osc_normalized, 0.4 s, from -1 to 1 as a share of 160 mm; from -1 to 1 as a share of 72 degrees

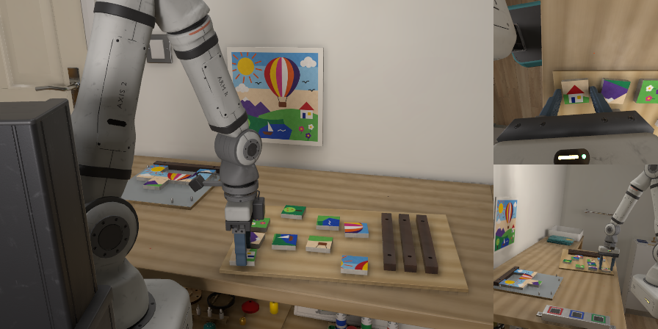R 282 -210 28, 0 0 -100, 100 -4 0, 55. Base. Camera -669 -313 561, 94 9 -34, 8 -100 -4

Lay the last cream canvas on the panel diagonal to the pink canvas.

[0.002, -0.003, -0.008, 0.000, 0.000, 0.000, 0.22, 0.000, 0.000, 0.000]
